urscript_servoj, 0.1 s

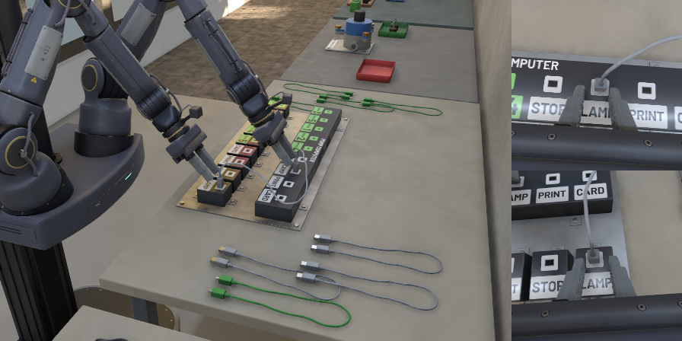R joints -76 57 -26 114 -74 24 126, 405 92 87, 65 -1 -76, -1 -100 1, 30. L joints -20 40 -31 108 -52 -1 47, 571 236 82, 57 2 -82, -2 -100 -3, 30. Torso joints 526. Base. Camera 871 -948 754, -27 82 -50, 95 32 0
servoj([-1.3344, 1.0004, -0.4606, 1.9911, -1.2885, 0.4155, 2.2058]) # right
rq_move(186) # right
servoj([-0.3490, 0.7048, -0.5413, 1.8883, -0.9122, -0.0237, 0.8141]) # left
rq_move(186) # left
set_torso([0.526])
set_base([0.000, 0.000, 0.0000])

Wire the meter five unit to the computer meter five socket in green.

servoj([-1.3292, 0.8076, -0.4318, 2.0803, -1.2065, 0.5569, 1.9637]) # right
servoj([-0.5176, 0.6126, -0.6838, 1.9305, -0.9487, 0.1116, 0.7723]) # left
